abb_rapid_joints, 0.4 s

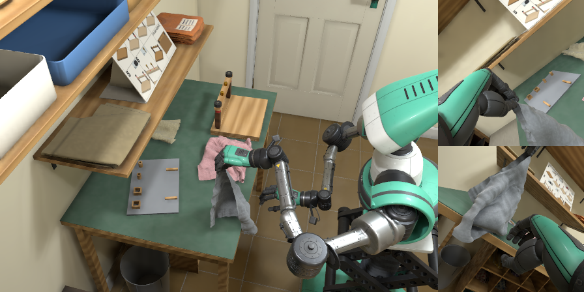R joints 46 32 -91 120 -44 -88 92, 443 -6 24, 67 1 -75, 75 0 67, 31, tips 15 24 124, 21 70 125, 4 70 125, -12 70 122, -28 72 109. L joints 99 44 -81 117 29 -73 73, 605 74 276, 50 -3 -86, -86 8 -50, 0, tips 13 -43 124, 21 -49 125, 4 -48 126, -13 -47 122, -28 -49 110. Torso joints 197. Base. Camera 360 1049 1286, 19 -71 -67, -97 -26 0
T_ROB_R: MoveAbsJ [45.9,31.8,-90.8,119.8,-43.8,-88.3,92.3], vmax, fine, tool0;
T_ROB_R: g_MoveTo 31.2;
T_ROB_R: Set_thumb [15.1,23.9,124.1];
T_ROB_R: Set_index [20.8,69.8,125.3];
T_ROB_R: Set_middle [3.7,70.4,125.1];
T_ROB_R: Set_ring [-12.2,70.3,122.0];
T_ROB_R: Set_little [-27.8,72.4,109.5];
T_ROB_L: MoveAbsJ [99.2,44.4,-81.5,116.6,29.3,-72.6,73.4], vmax, fine, tool0;
T_ROB_L: g_MoveTo 0.0;
T_ROB_L: Set_thumb [12.6,-42.8,124.3];
T_ROB_L: Set_index [21.4,-49.4,125.4];
T_ROB_L: Set_middle [3.8,-48.3,126.1];
T_ROB_L: Set_ring [-12.8,-46.5,121.8];
T_ROB_L: Set_little [-28.1,-49.2,109.6];
Set_torso [197.3];
Set_base [0.0,0.0,0.0];

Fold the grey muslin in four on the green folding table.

T_ROB_R: g_MoveTo 30.8;
T_ROB_R: Set_thumb [15.2,23.8,124.1];
T_ROB_R: Set_index [20.8,69.7,125.2];
T_ROB_R: Set_little [-27.7,72.3,109.5];
T_ROB_L: MoveAbsJ [96.6,42.6,-84.3,111.0,23.4,-67.1,75.4], vmax, fine, tool0;
T_ROB_L: Set_thumb [16.8,-60.2,117.2];
T_ROB_L: Set_index [19.9,-39.2,121.2];
T_ROB_L: Set_middle [4.6,-41.8,122.5];
T_ROB_L: Set_ring [-12.8,-47.2,121.8];
T_ROB_L: Set_little [-27.9,-50.0,109.5];
Set_base [-0.1,0.0,0.0];
